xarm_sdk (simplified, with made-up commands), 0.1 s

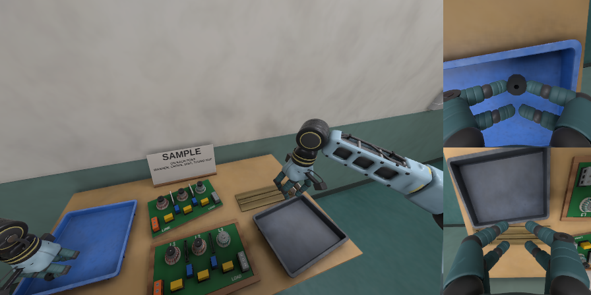R 415 -303 176, 0 0 -100, -9 100 0, 24, tips 19 -20 131, 19 20 131, -19 20 131, -19 -21 131. L 381 444 21, 0 0 -100, 13 99 0, 19, tips 19 17 108, 19 -19 109, -19 -10 104, -19 10 105. Base. Camera 139 -16 590, 80 -15 -58, -19 -98 0
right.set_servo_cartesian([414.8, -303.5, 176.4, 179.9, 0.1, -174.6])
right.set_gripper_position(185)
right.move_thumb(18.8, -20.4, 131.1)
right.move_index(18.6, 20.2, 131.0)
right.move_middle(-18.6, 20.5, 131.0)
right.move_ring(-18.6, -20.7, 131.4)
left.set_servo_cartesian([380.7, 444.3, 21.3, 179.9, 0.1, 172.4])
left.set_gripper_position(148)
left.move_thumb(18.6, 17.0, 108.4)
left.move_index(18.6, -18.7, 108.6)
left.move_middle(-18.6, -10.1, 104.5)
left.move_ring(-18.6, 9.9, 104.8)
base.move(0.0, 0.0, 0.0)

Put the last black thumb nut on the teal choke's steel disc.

right.set_servo_cartesian([414.8, -303.6, 176.4, 179.8, 0.1, -174.5])
right.move_thumb(18.8, -20.3, 131.2)
right.move_index(18.6, 20.5, 131.1)
right.move_middle(-18.6, 19.9, 131.4)
right.move_ring(-18.6, -20.5, 131.4)
left.set_servo_cartesian([381.4, 401.0, 56.7, 179.9, 0.0, 171.4])
left.set_gripper_position(36)
left.move_thumb(18.6, 11.3, 105.4)
left.move_index(18.6, -10.5, 103.2)
left.move_middle(-18.6, -9.1, 103.6)
left.move_ring(-18.6, 9.8, 104.8)
base.move(0.0, 0.1, 0.0)
